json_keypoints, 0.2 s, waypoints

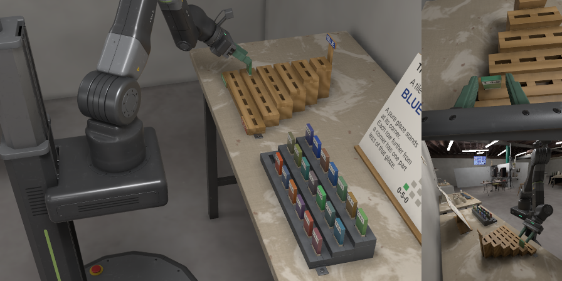R 498 382 925, 76 0 -65, 0 -100 0, 45. Base. Camera 89 -1206 1802, 14 79 -59, 98 -20 -3
{"arm": {"points": [407.3, 382.1, 1003.1, 498.4, 414.3, 924.9, 498.3, 349.5, 925.0]}, "base": [0.0, 0.0, 0.000]}

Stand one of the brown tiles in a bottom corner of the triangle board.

{"arm": {"points": [410.2, 362.9, 1035.4, 496.9, 395.0, 952.3, 496.8, 330.1, 952.4]}, "base": [0.0, 0.1, 0.000]}
